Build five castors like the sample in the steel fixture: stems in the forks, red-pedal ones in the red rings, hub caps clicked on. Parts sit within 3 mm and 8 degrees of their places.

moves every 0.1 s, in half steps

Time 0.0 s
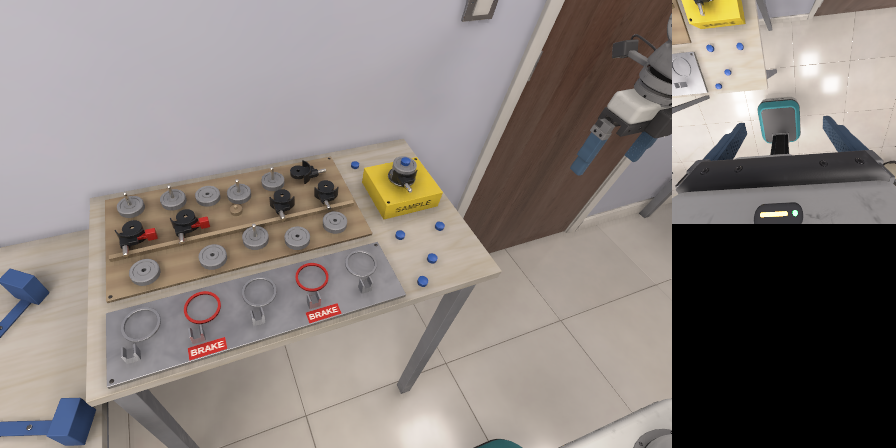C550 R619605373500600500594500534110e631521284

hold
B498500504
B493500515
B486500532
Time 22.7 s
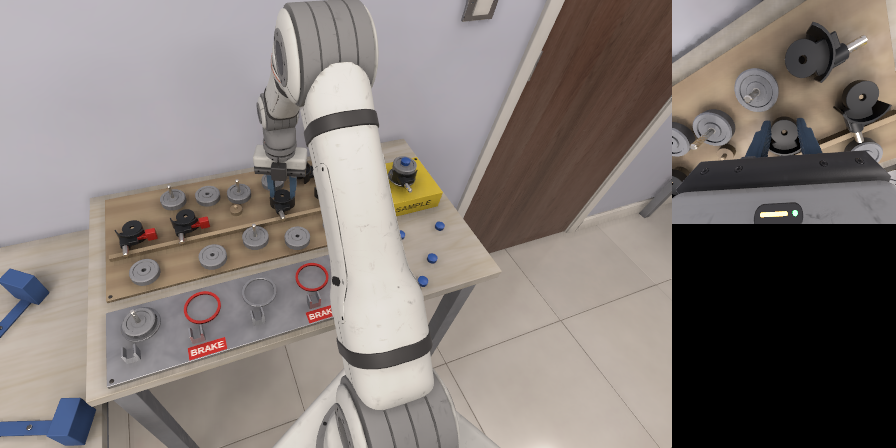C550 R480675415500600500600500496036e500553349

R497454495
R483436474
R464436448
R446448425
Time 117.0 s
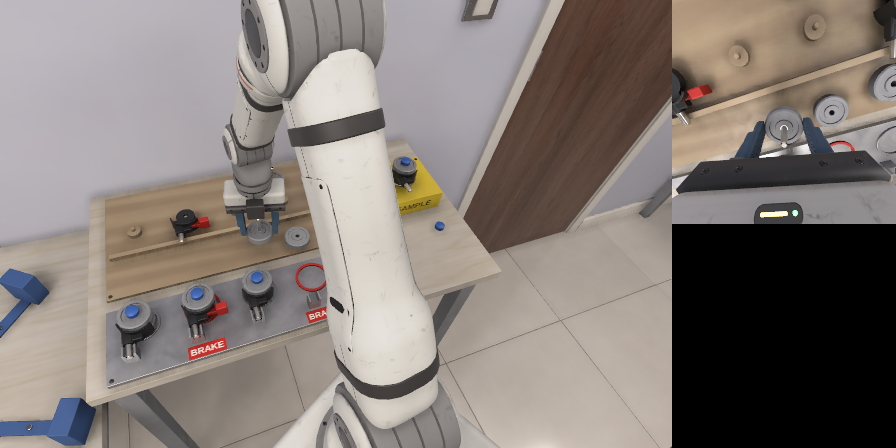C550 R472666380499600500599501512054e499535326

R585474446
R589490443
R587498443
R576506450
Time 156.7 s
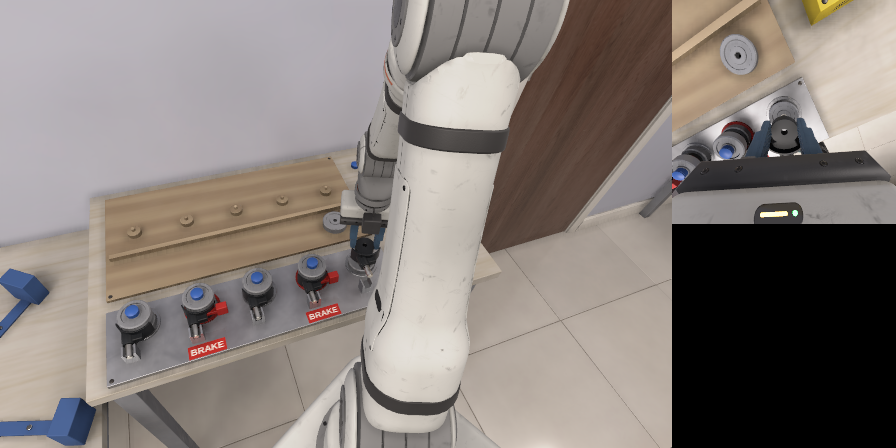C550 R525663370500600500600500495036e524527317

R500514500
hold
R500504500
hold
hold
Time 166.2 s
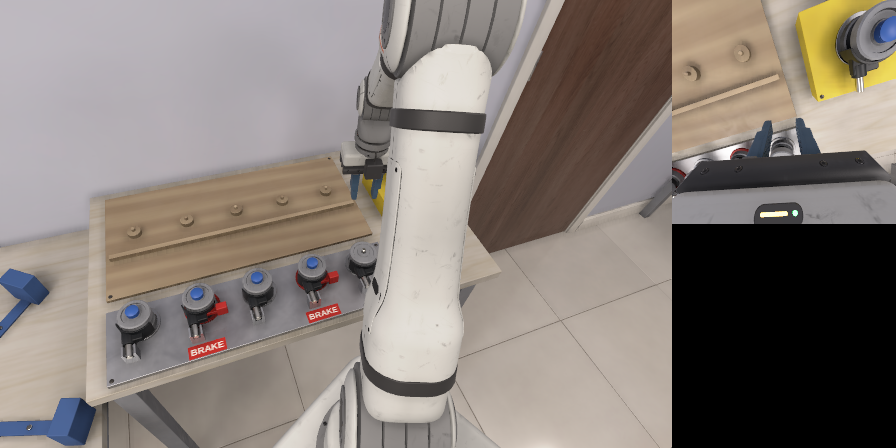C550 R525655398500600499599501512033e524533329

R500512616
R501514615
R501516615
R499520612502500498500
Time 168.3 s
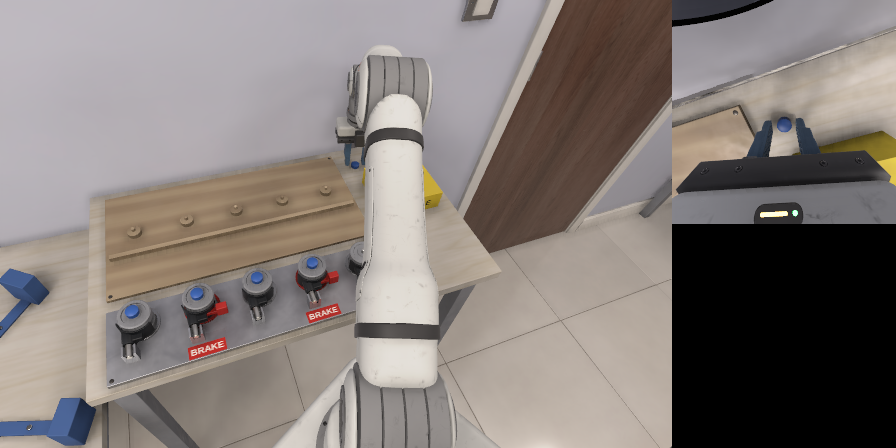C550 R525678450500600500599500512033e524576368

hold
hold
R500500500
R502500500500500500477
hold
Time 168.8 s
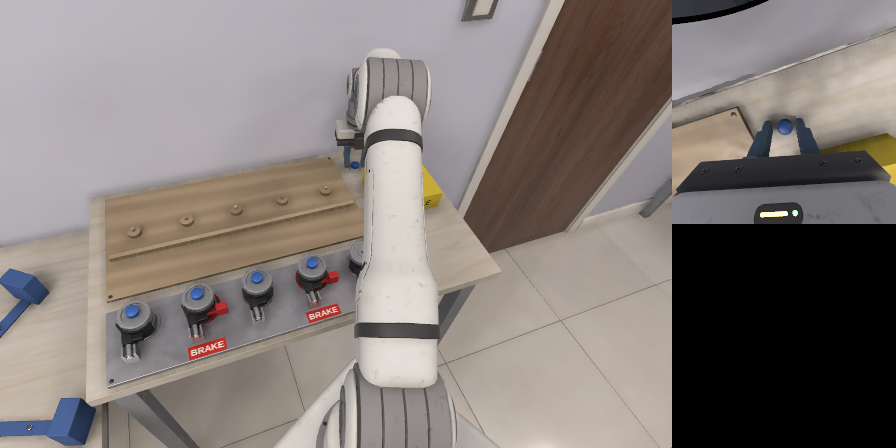C550 R525679450500600500599500512033e524576368

hold
hold
hold
hold
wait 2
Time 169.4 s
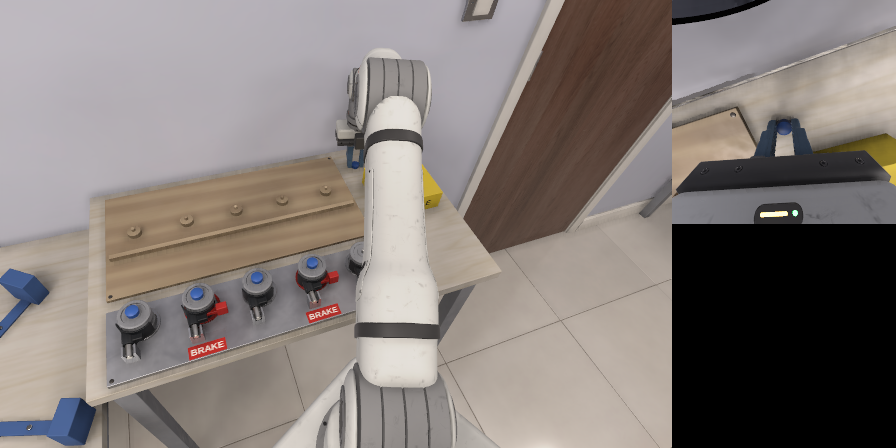C550 R525679450500600500599500512021e524576368

R498480498
R500456492
R499434473
R501430447
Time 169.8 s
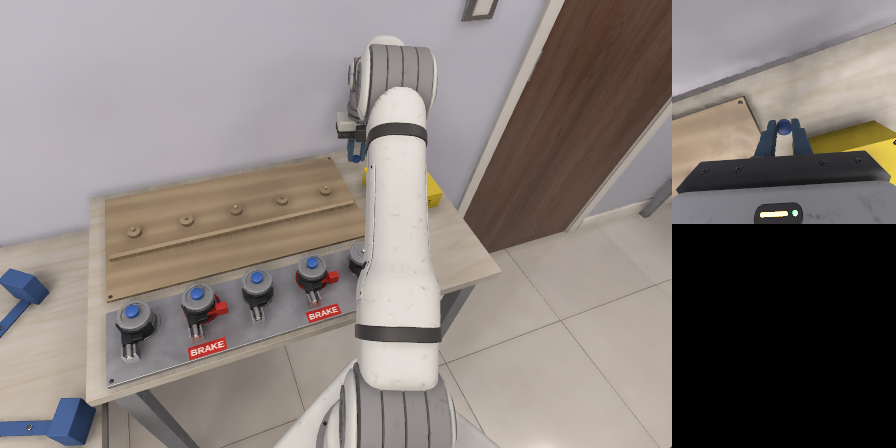C550 R525672448500600500599500512021e524571365

R502438423
R501452406
R503468398
R501476394
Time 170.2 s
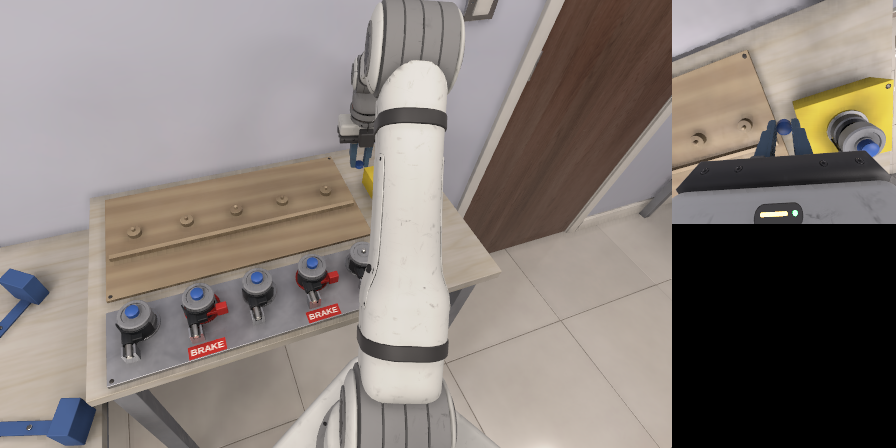C550 R525662431500600501599500512021e524552352

R502484392
R500488392
R502490392
R501490394
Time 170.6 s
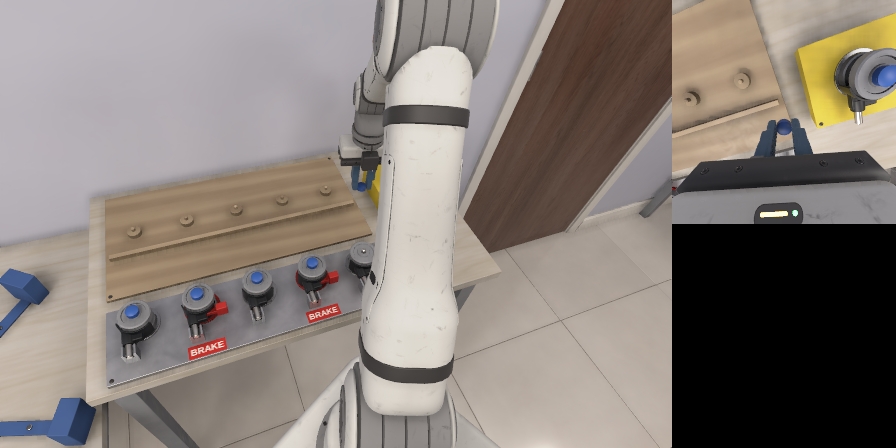C550 R525659406500600501599500512021e524539338

R502490392
R500492392
R500496392
R501498394
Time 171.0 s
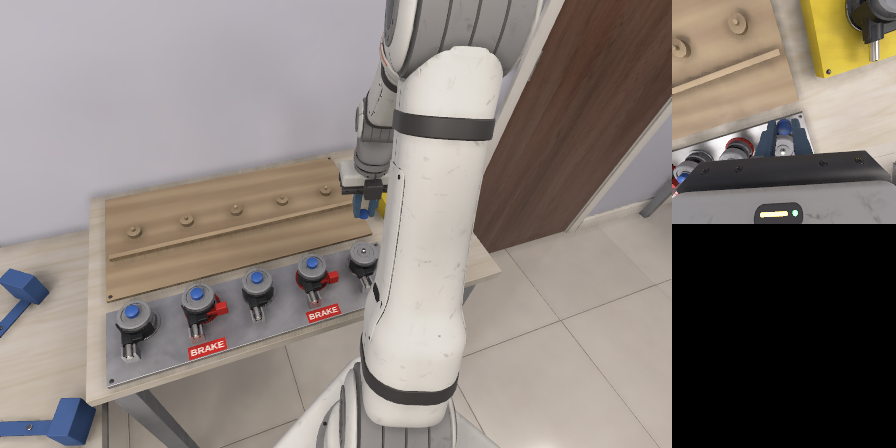C550 R525658384500600500599500512021e524530324

R501504404
R501508418
R499516445
R500520469
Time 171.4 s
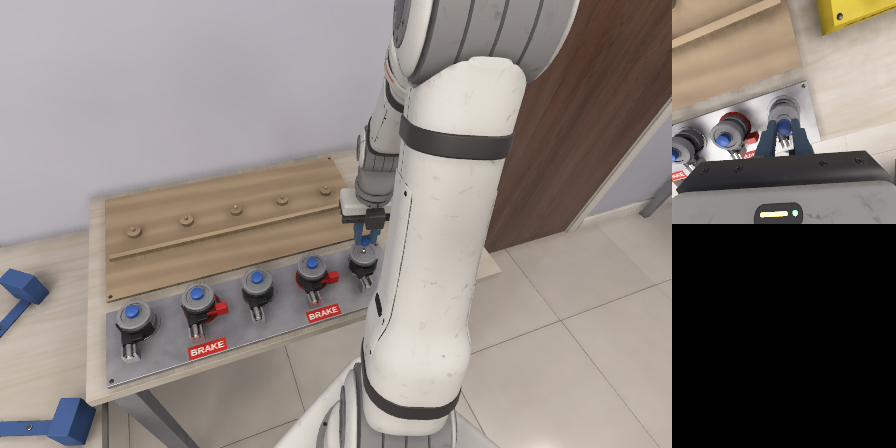C550 R525660370500600500599500512021e524526315

R500522488
R501520496
R500518500
R500514500
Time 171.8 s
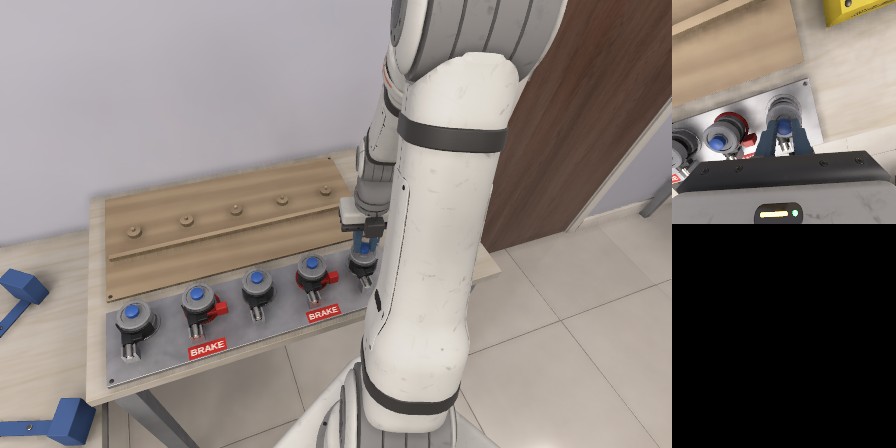C550 R525664369500600500599500512021e524527317

R500508500
R500504500
hold
hold
R500504500
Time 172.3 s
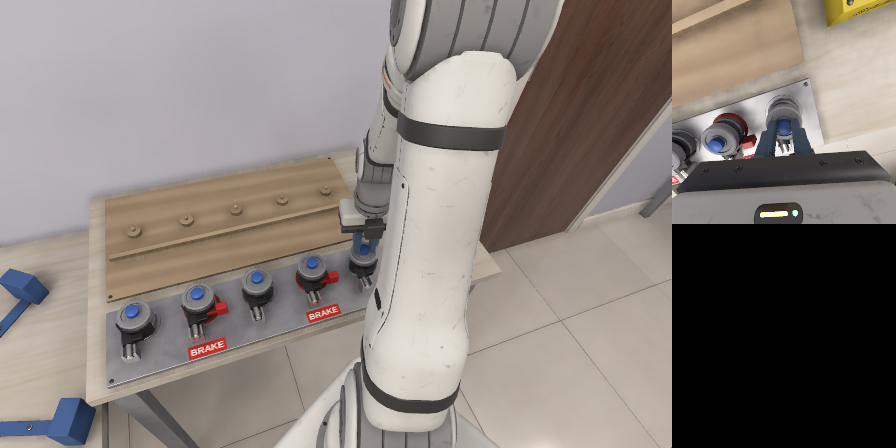C550 R525665369500600500599500512021e524528318

R500510500
R500514500
R500518500
R500518500
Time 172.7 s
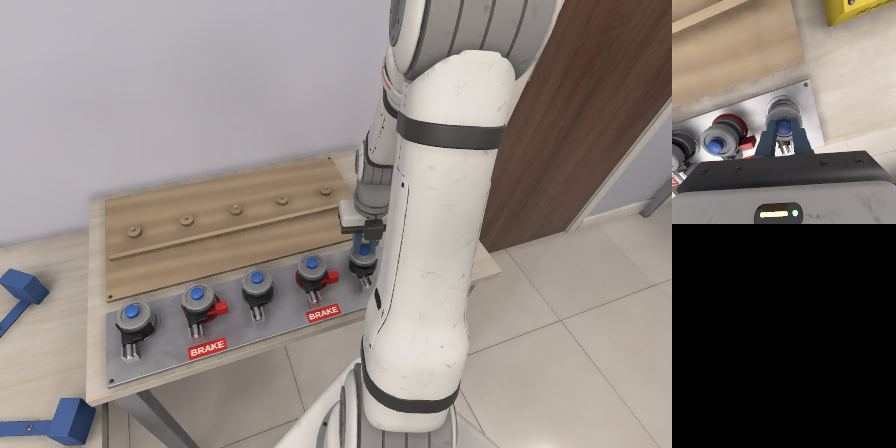C550 R525665369500600500599500511021e524528319

hold
R500508498
R500498498
R500494498
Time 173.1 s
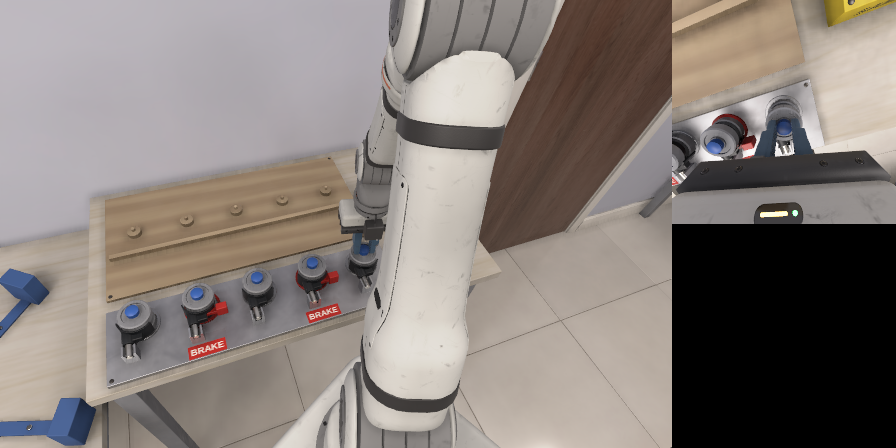C550 R525665369500600500599500512021e524528319

R500492498
R500492500
hold
hold
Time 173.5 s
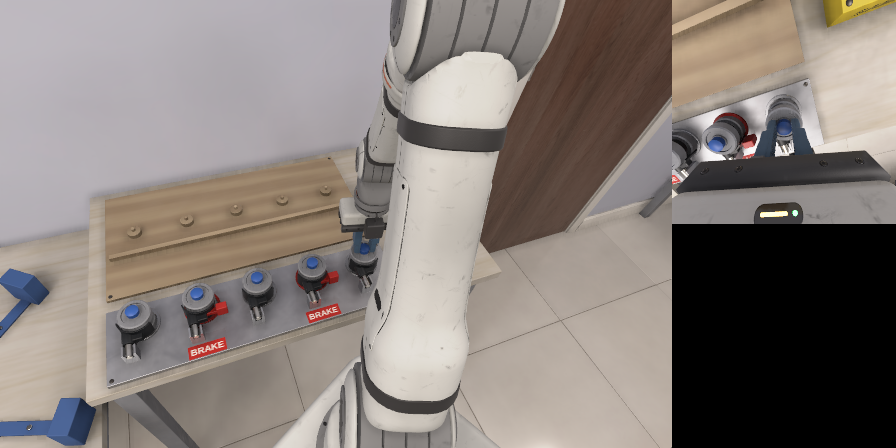C550 R525664369500600500599500511021e524527318

hold
hold
R500504500
R500508500500500502512
hold
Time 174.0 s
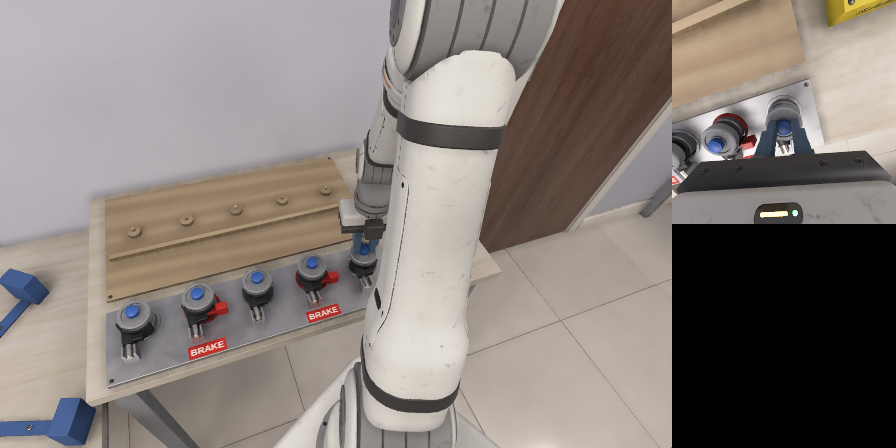C550 R525665369500600500599500512022e524528319

R500502500500500500500
hold
hold
hold
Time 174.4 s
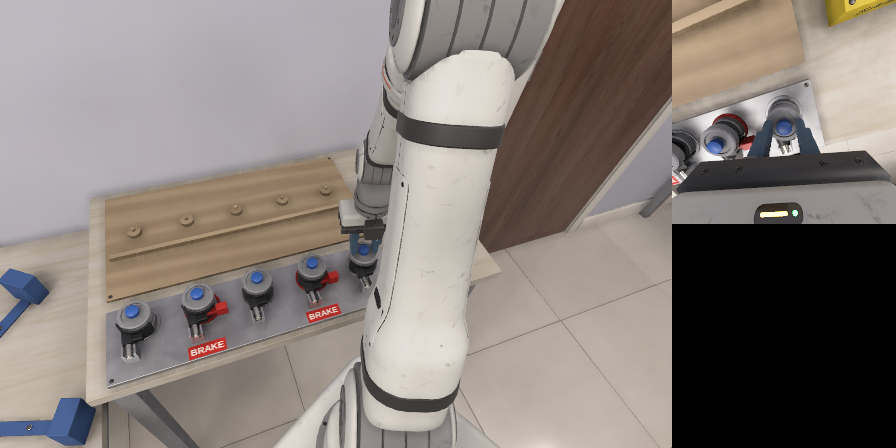C550 R525665369500600500599500512033e524528319

R500478498500500500537
R500454498
R502426500
R502412500
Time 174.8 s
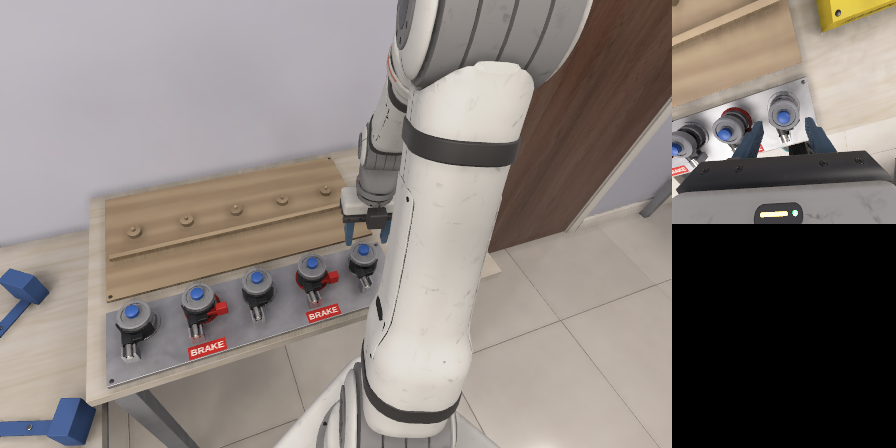C550 R525655369500600500599500512064e524525312

R500408500
R500416500
R500436500
R500458502
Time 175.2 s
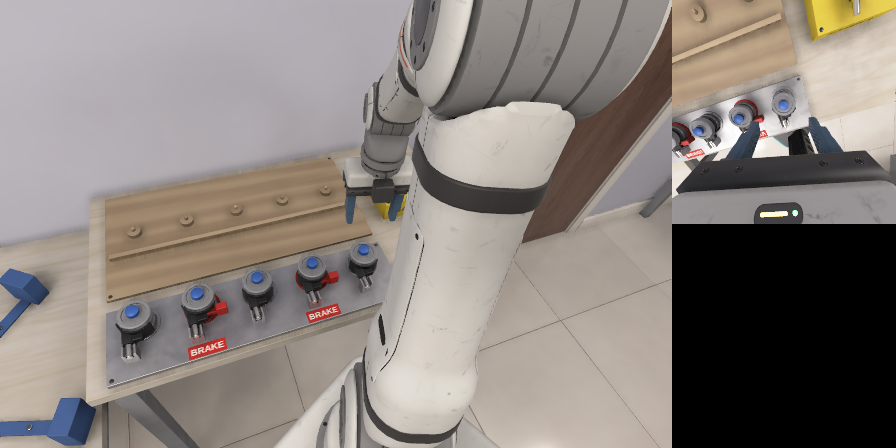C550 R525639369500600500599500512070e524521298

R500480500
R500492500
hold
hold
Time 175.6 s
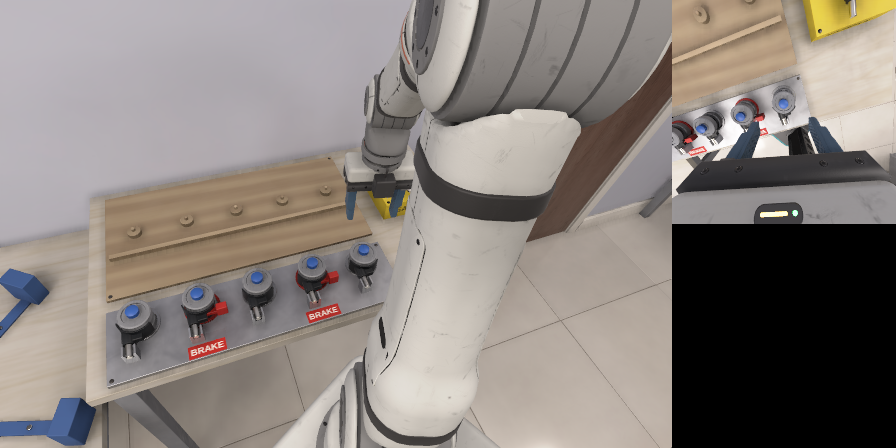C550 R525638369500600500599500512070e524521296

hold
hold
hold
hold
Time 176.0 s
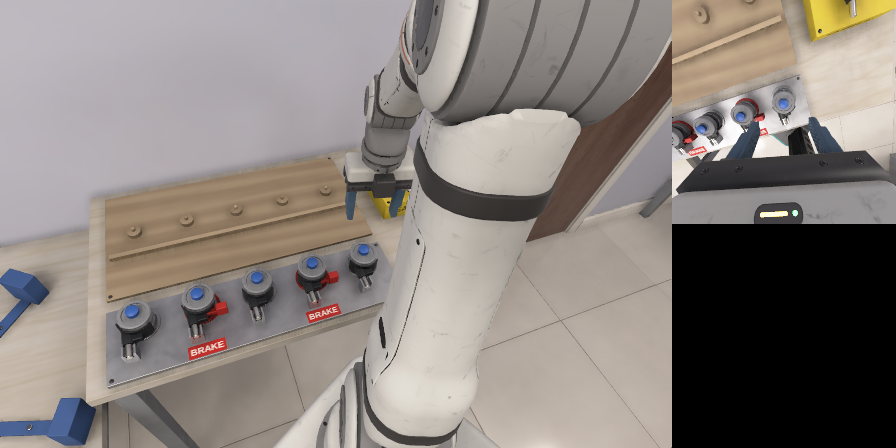C550 R525638369500600500599500512070e524521296

hold
hold
hold
hold
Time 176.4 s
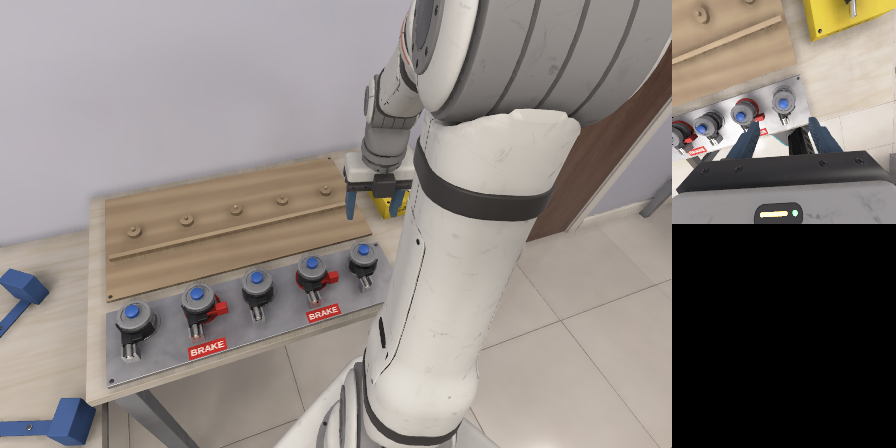C550 R525638369500600500599500512070e524521296

done
